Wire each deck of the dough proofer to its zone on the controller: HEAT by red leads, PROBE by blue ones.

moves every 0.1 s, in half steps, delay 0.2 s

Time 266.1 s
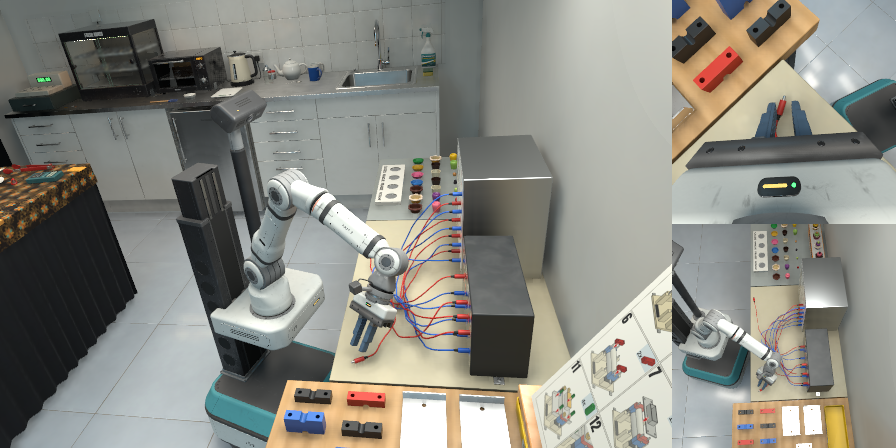C529 R488717478455582464437500578021e449642559

R504504494500528500500
R502506496500522500500
R502506498500514500500
R500506498500506500500
hold
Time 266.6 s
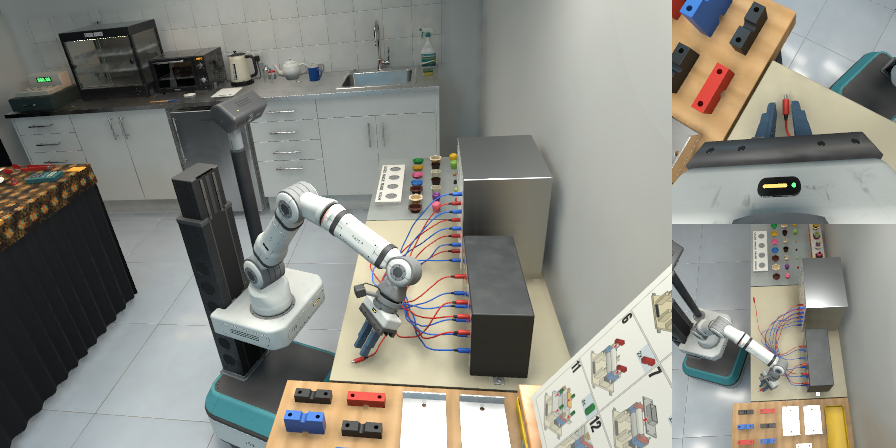C529 R489718476447582478461500592021e455648552

hold
hold
R498504500500502500500
R498510502500504500500
R496518502500504500500
R496522502500504500500
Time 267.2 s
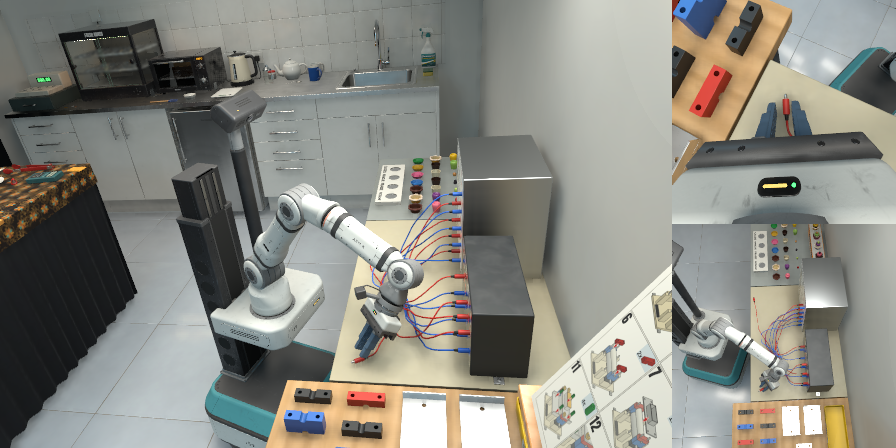C529 R489719476447582479465500593021e456649551

R496520500
R500518500
R500514500
R500510500
hold
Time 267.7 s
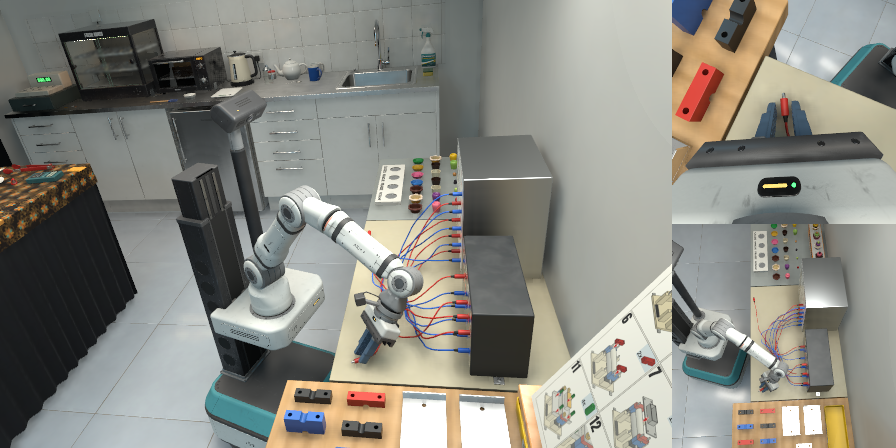C529 R489724476446582481467500594021e456650550

hold
R500502500500500500479
hold
hold
hold
R498502502
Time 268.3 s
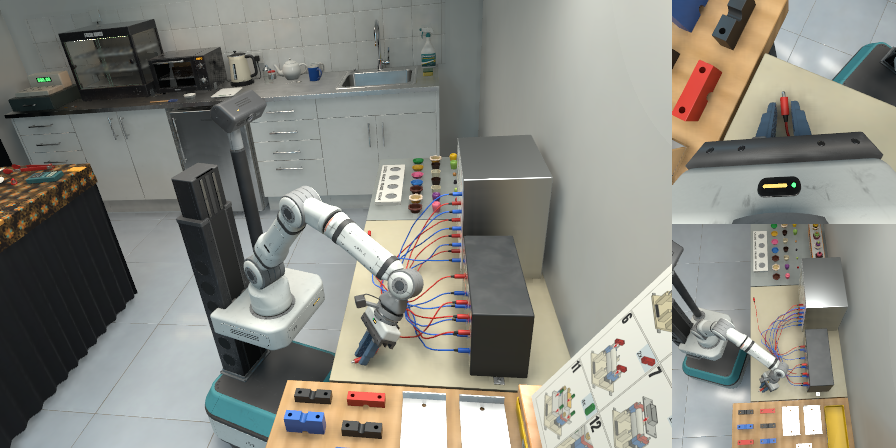C529 R489725476446582481467501594016e457651549

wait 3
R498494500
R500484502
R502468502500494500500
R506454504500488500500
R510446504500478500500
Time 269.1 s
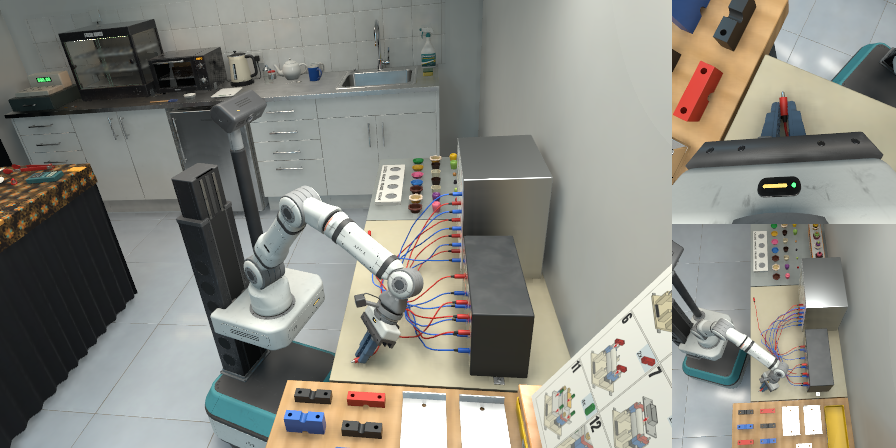C529 R489724476446582481467500594010e456650550

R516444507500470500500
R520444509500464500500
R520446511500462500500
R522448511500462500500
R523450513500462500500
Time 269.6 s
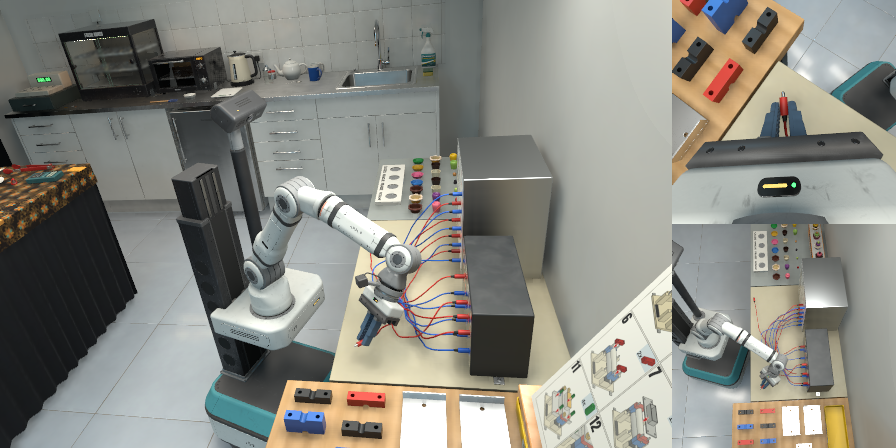C529 R492710477451582470447500585012e453645557

R525460513500462500500
R527468515500460500500
R531476517500460500500
R531480517500462500500
R533484517500462500500
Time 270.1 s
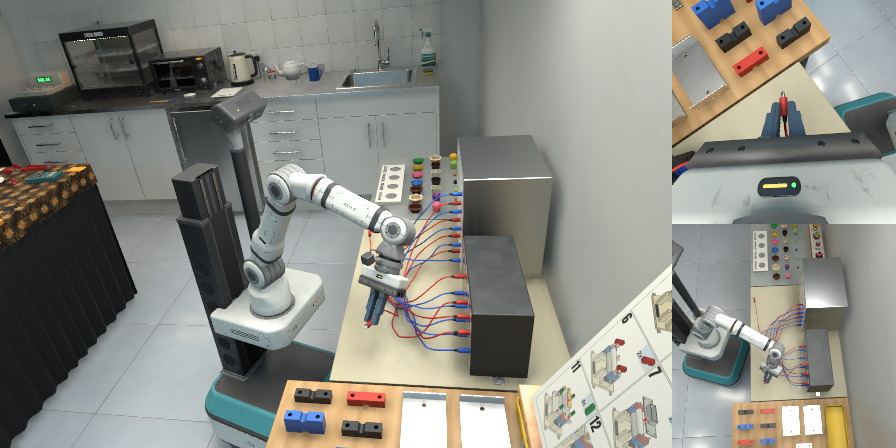C529 R498698481465582454421500561010e447639565

R533486519502462500500
R533486519502460498500
R533486519500460498500
R531486519500462500500
R533486519500462500500
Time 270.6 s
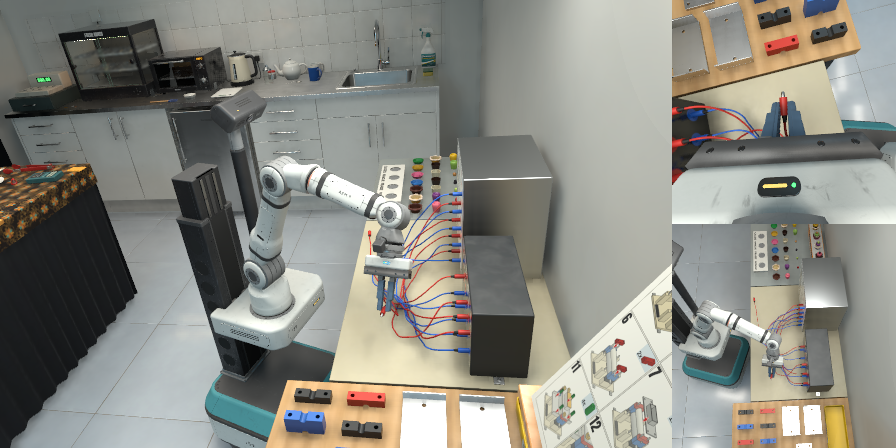C529 R507694486483582445404500529010e442635572

R533486519500460500500
R533486521500460498500
R533486519500462498500
R533488519500462500500
R535486521500460500500
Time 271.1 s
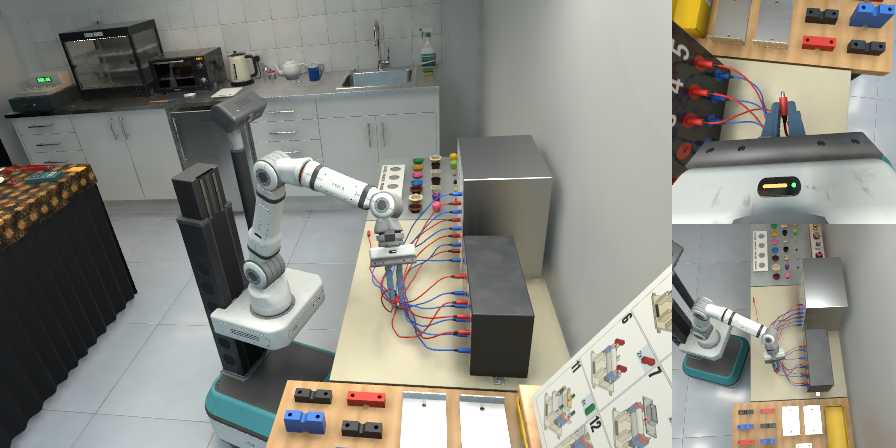C529 R516690491504582442400500493010e437633576

R533486521502460500500
R533486519502462500500
R533486519500462498500
R533486521500460498500
R533486521500460500500
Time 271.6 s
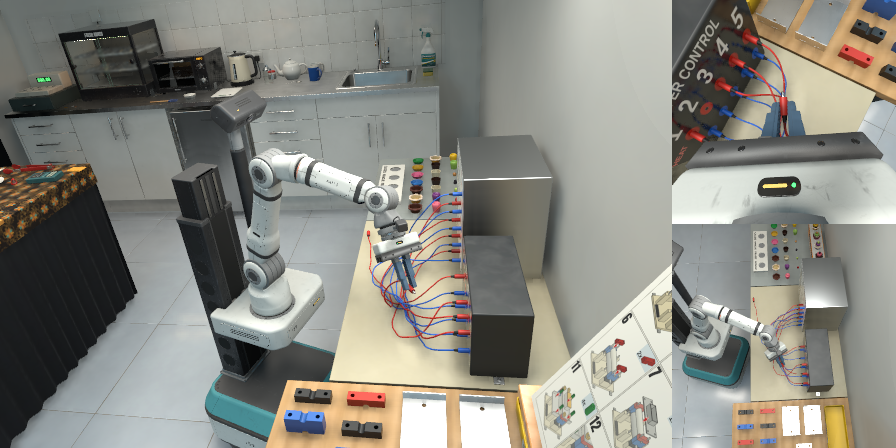C529 R525687496523582448409500459010e434632578

R533486521500462500500
R533488523500462500500
R531492521500460500500
R531500521502460500500
R527516519502460498500
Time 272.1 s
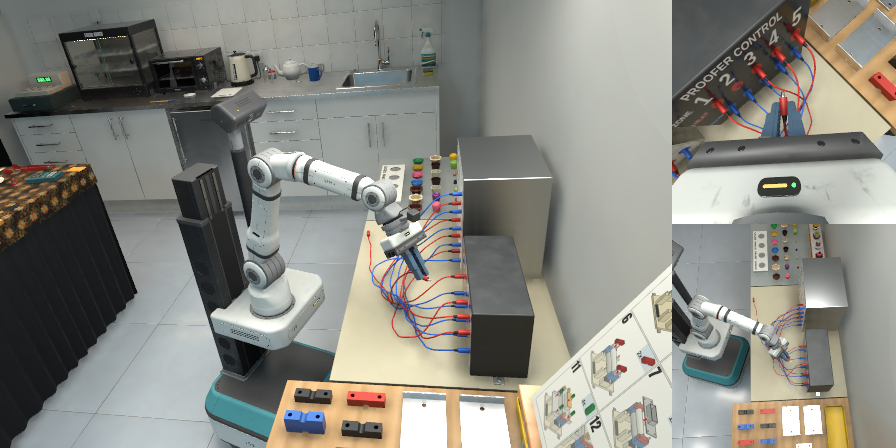C529 R534683502540582459429500429010e434631579

R525530517500460498500
R523544515500460500500
R521550517500462500500
R521550515500464500500
R521544513500468500500
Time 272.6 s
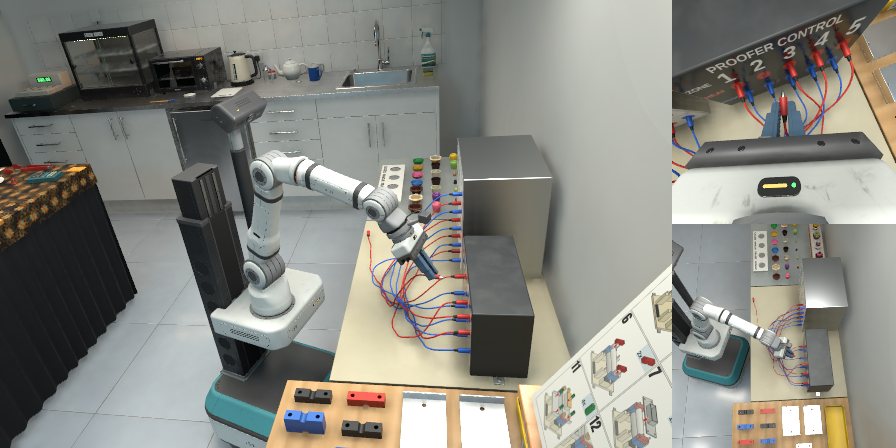C529 R541689507552582477459500409010e436632576

R524532507500476500500
R522522503500486500500
R518510501500492500500
R512504498
R506500498
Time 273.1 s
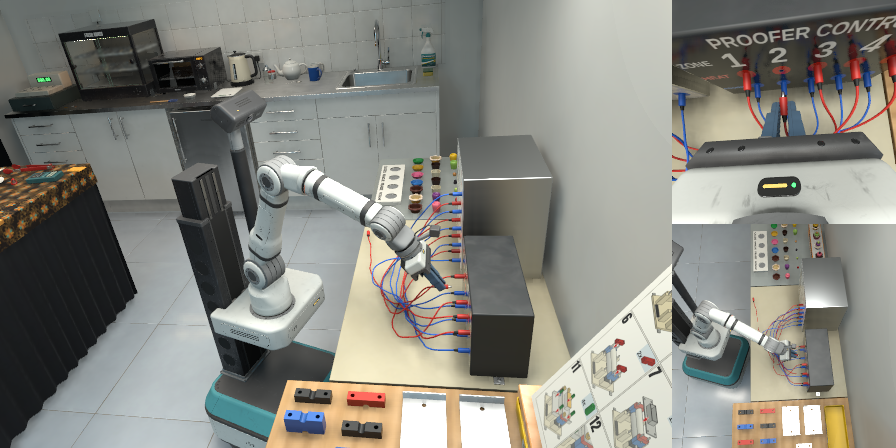C529 R547699509557582490483500402010e441635571

hold
hold
hold
R504500498
R510500496500500502500
R518500495500500506500
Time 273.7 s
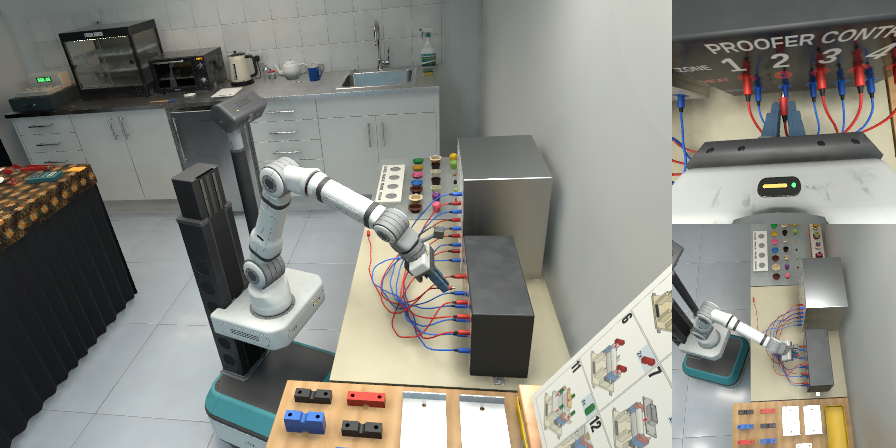C529 R549700509557582491484500401010e443636570

R524500495502500506500
R522500495502500504500
R520500497
R518498499
R516500497
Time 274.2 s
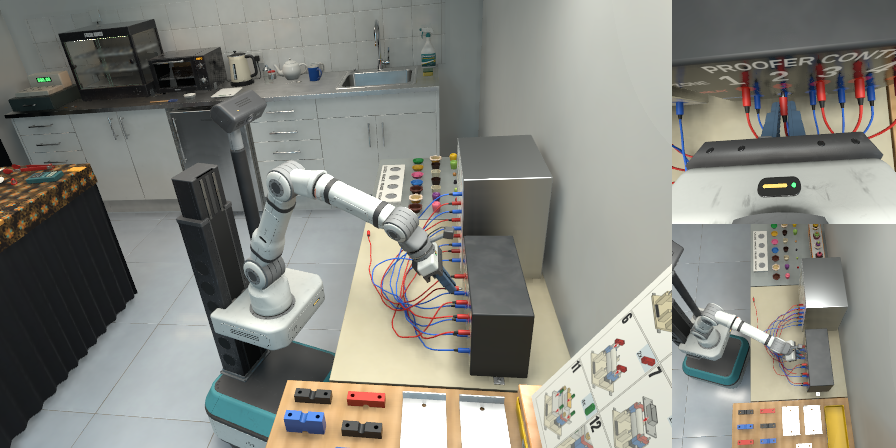C529 R554700508553584492484500401010e448639567

R516502497
R522502497
R522502497
R522502497
R516502497
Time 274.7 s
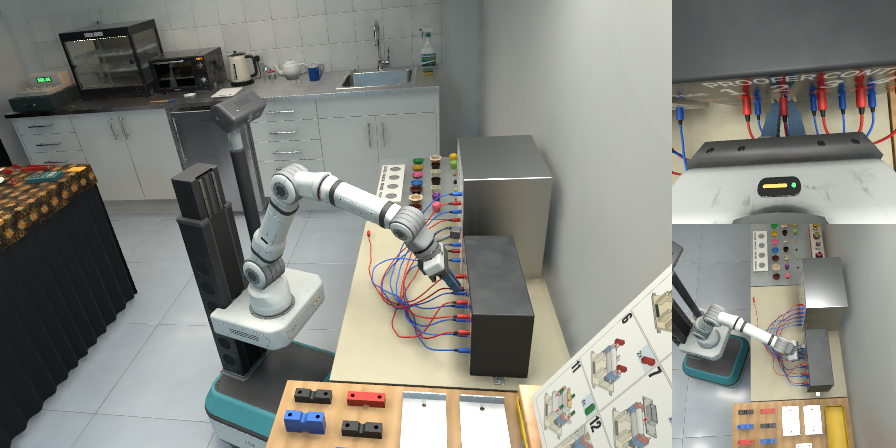C529 R557700508552585492484500401010e451640566

hold
hold
R506500498498500496500
R498498500
R496498500
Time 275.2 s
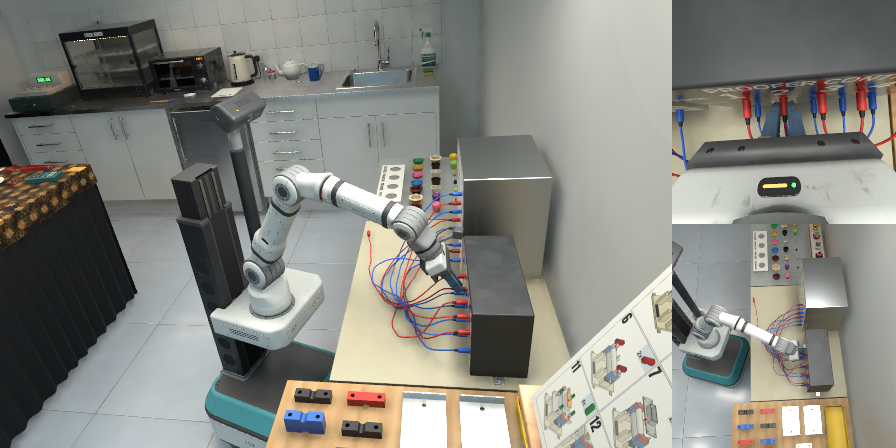C529 R558700507552585492484500401010e452641565

hold
hold
R496498500500500500511
hold
hold
hold
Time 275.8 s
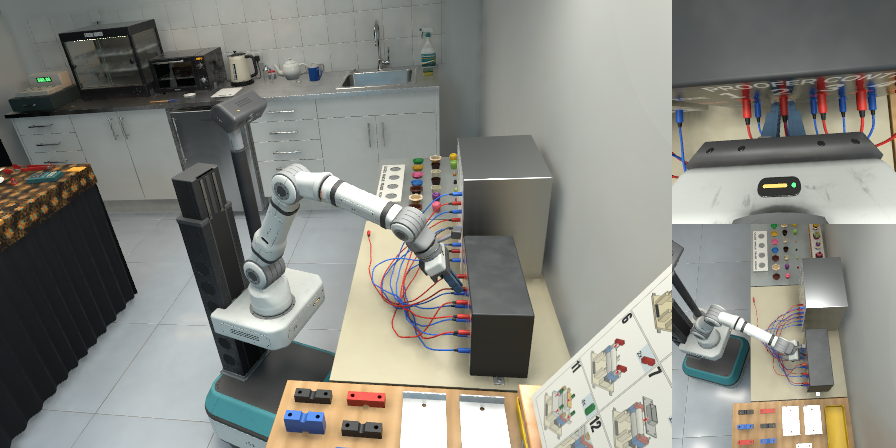C529 R558700507553584492484500401012e451640566

hold
hold
R492494502
R486484503
R476468507500498500500
R469456513500496500500
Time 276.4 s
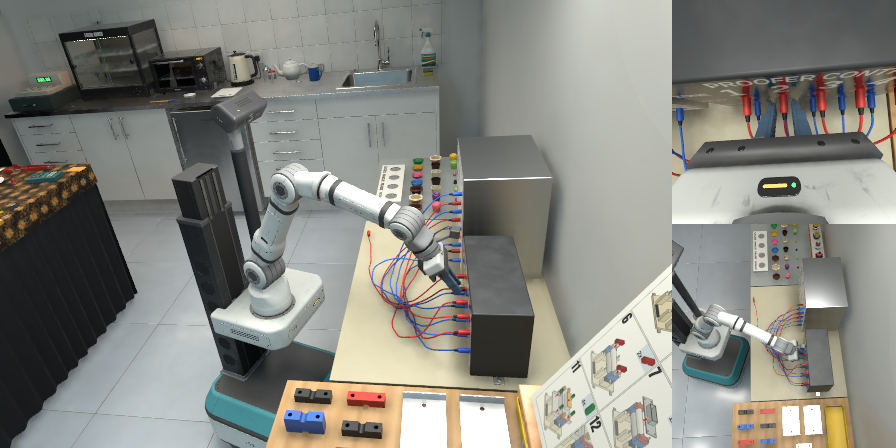C529 R556699508553584491484500401021e450640566

R467438521500490500500
R469422533500484500500
R474414545500478500500
R476414557500474500500
R473428573502468500500
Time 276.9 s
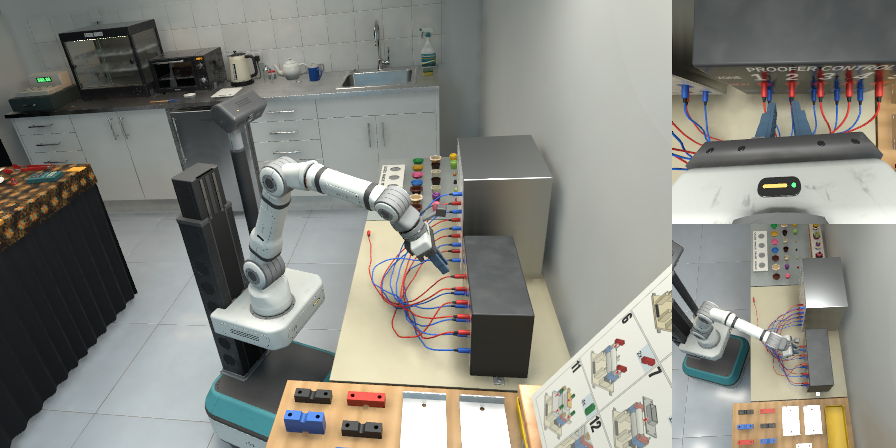C529 R548684513554584496493500400021e443636570

R469442585502466498500
R464458597500464498500
R462470603500462500500
R460476606502462500500
R460480606502462500500
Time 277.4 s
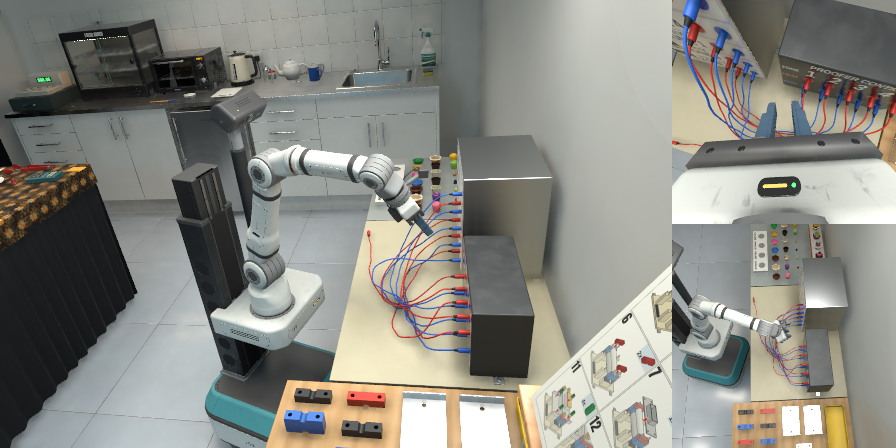C529 R540668535554584512523499403021e434631578

R458486606502460500500
R458496604500460500500
R460508604502462500500
R460518604502462500500
R460532600502462500500
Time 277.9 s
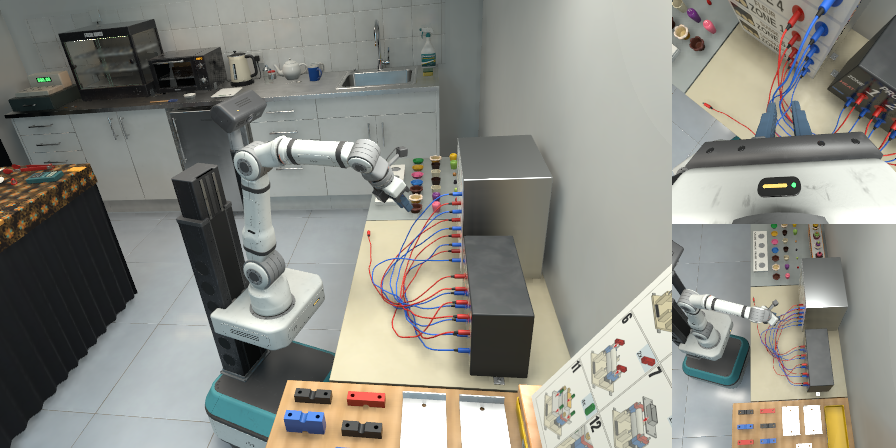C529 R529664563546583530555499417021e422628588

R460542598502462498500
R462552595502464500500
R464558589502466500500
R465562585500466500500
R465564585500466500500
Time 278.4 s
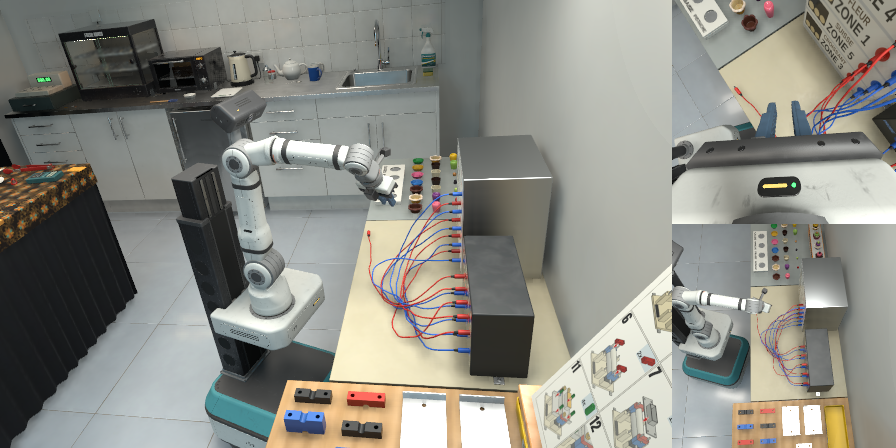C529 R519675590534583545580500440021e412627594

R465566585502466500500
R465568583502466500500
R467570579502466500500
R469574575502468500500
R473582565502470500500
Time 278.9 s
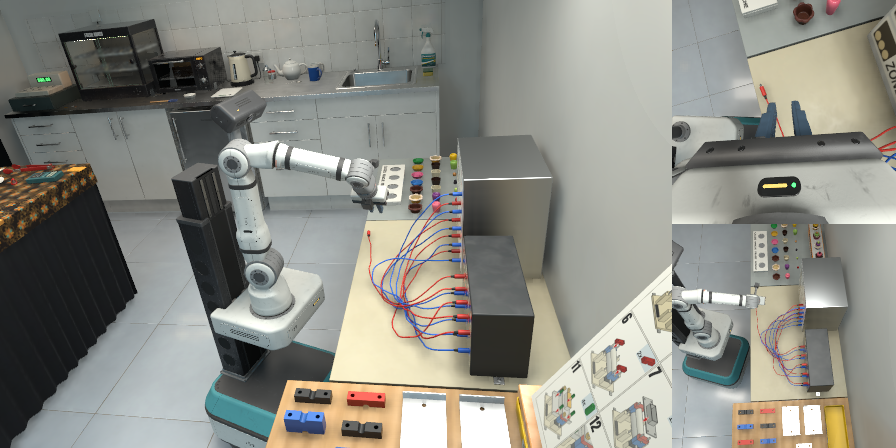C529 R510693612519582553595500468021e409627595

R476584555500472500500
R482578541500478500500
R487566527500484500500
R491544516502490500500
R496524508
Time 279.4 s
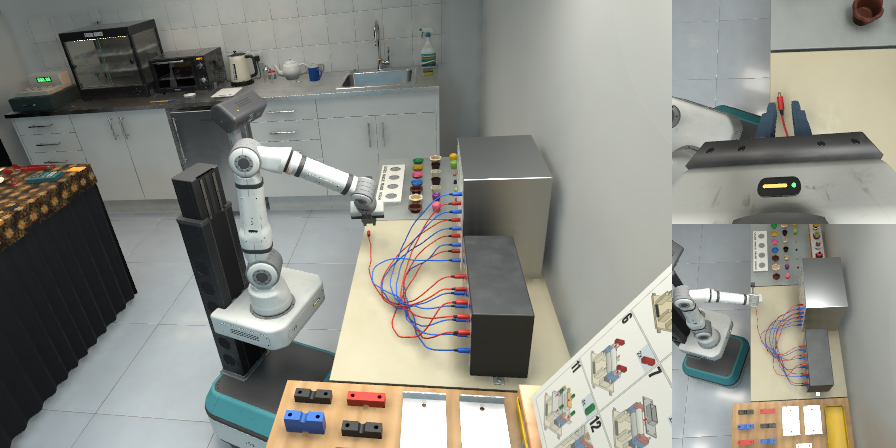C529 R504714627505582557600500492021e415627594

hold
hold
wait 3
R502500500
hold
hold
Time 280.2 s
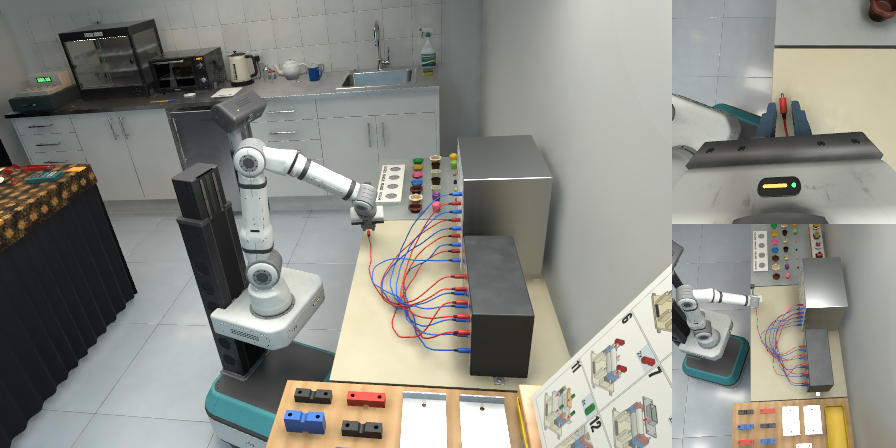C529 R503719629503582557600500495021e419628594

R500498500
hold
R500500500
R498504504
R498510508500498500500
R498516510
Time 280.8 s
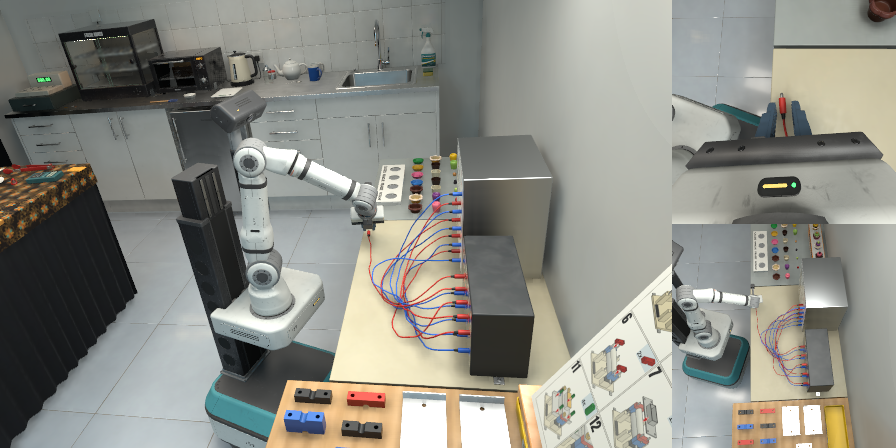C529 R503719629503582557600500495021e419628594

R498520510
R498520506
R500520502
R500516500
R500512500
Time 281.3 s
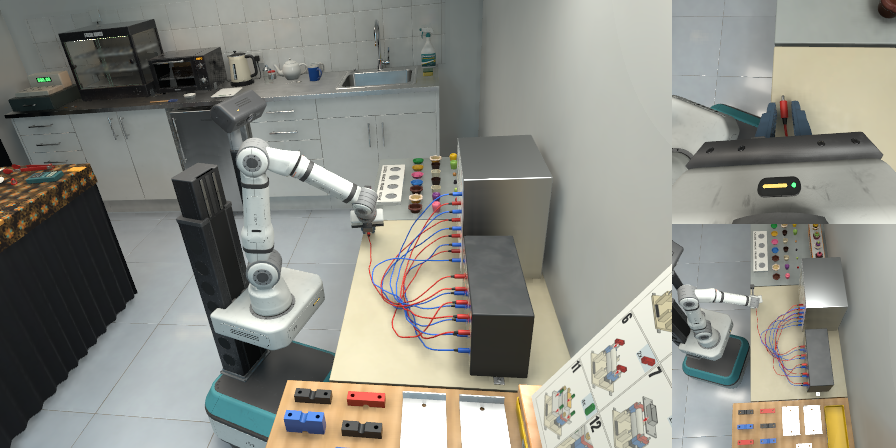C529 R503723631503582558600500496021e421628595

hold
hold
R500502500498500500479
hold
hold
hold
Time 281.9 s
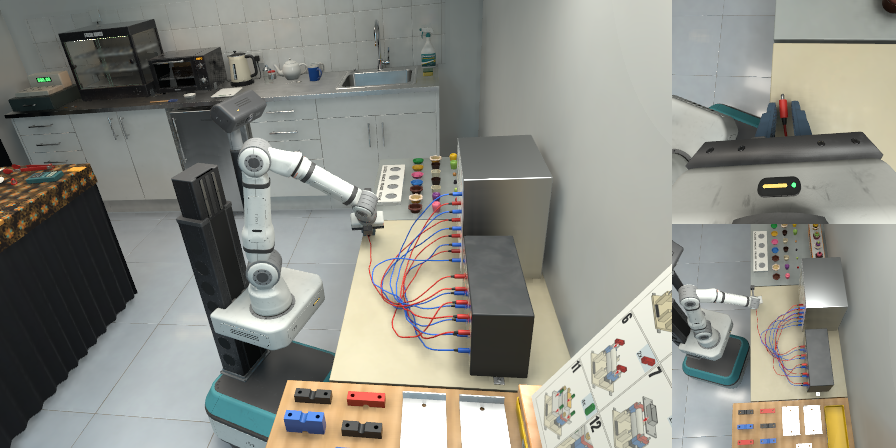C529 R503725631503582557600500496021e422628595

hold
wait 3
R498496500
R498484500
R502464496500504500500
R508448492500510500500
